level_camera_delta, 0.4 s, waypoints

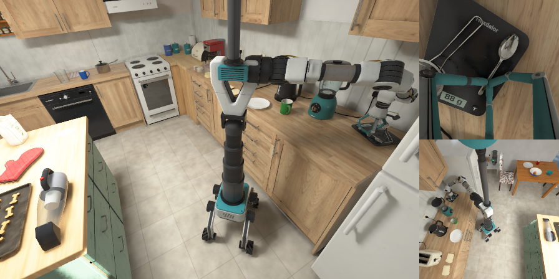R 905 764 919, 0 100 0, -100 0 -4, 2, tips 0 -10 166, 4 3 167, -5 4 167. Base. Camera 763, -5 62 79, 100 7 0

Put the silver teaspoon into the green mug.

R500480501499499500498t500509495i490493493m511493492 B500500500
